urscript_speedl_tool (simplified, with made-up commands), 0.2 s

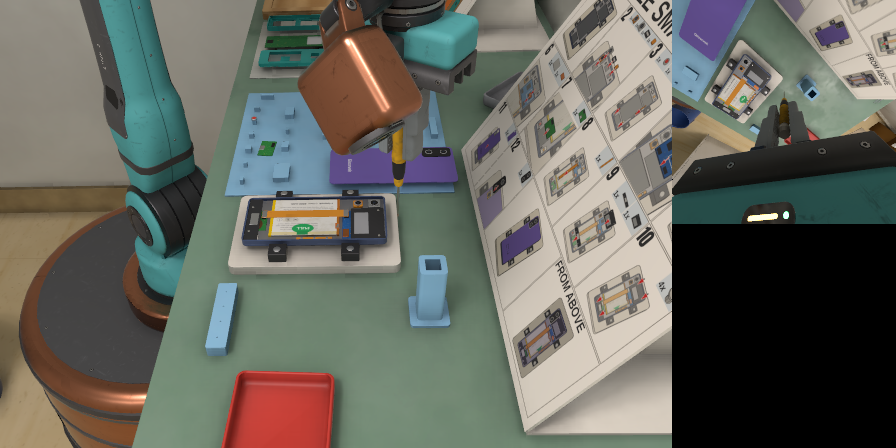R 48 329 487, 1 100 -1, 81 -1 -59, 15. Camera 1364, -2 66 75, 100 3 0

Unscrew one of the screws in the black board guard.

speedl(in_tool([0.018, -0.078, 0.035, 0.01, -0.01, 1.98]), a=5)
rq_move(255)
